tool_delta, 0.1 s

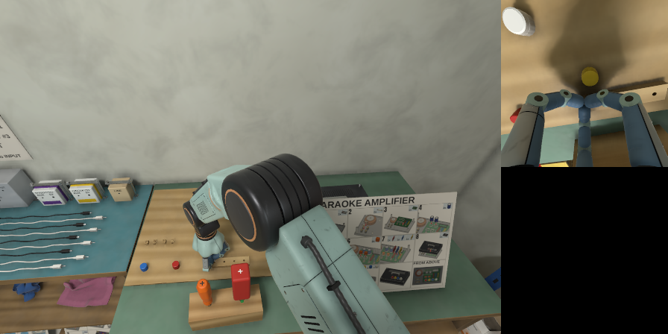R -124 742 398, 0 100 -1, 79 -1 -62, 2, tips 0 -10 132, 8 4 132, -8 4 132. Base. Camera 762, 0 66 75, 100 0 0

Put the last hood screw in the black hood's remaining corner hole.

R500500493500500500498t500502499i496498498m503498498 B500500500
